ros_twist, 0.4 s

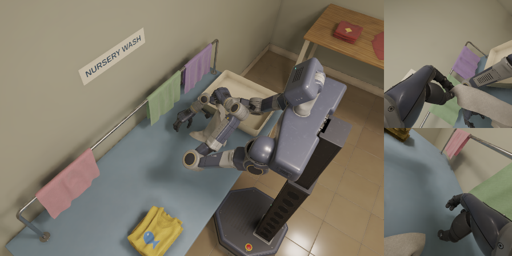R 611 10 862, 10 18 -98, 45 87 20, 62, tips 15 8 124, 23 85 125, 7 86 126, -10 40 66, -21 39 60. L 430 -48 1183, 54 -13 -83, -60 63 -49, 0, tips 15 -35 125, 24 -49 125, 8 -49 126, -10 -43 56, -22 -42 51. Base. Camera -19 852 2218, 34 -51 -79, -81 -58 3

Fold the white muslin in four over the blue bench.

right_twist: {linear: {x: 0.000, y: 0.000, z: 0.000}, angular: {x: 0.00, y: 0.00, z: 0.00}}
right_gripper: {position: 0.063}
right_thumb: {thumb_x: 0.000, thumb_y: 0.000, thumb_z: 0.000}
right_index: {index_x: 0.000, index_y: 0.000, index_z: 0.000}
right_middle: {middle_x: 0.000, middle_y: 0.000, middle_z: 0.000}
right_ring: {ring_x: 0.000, ring_y: 0.000, ring_z: 0.000}
right_little: {little_x: 0.000, little_y: 0.000, little_z: 0.000}
left_twist: {linear: {x: 0.000, y: 0.000, z: 0.000}, angular: {x: 0.00, y: 0.00, z: 0.00}}
left_gripper: {position: 0.000}
left_thumb: {thumb_x: 0.000, thumb_y: 0.000, thumb_z: 0.000}
left_index: {index_x: 0.000, index_y: 0.000, index_z: 0.000}
left_middle: {middle_x: 0.000, middle_y: 0.000, middle_z: 0.000}
left_ring: {ring_x: 0.000, ring_y: 0.000, ring_z: 0.000}
left_little: {little_x: 0.000, little_y: 0.000, little_z: 0.000}
cmd_vel: {linear: {x: 0.000, y: 0.000}, angular: {z: 0.000}}
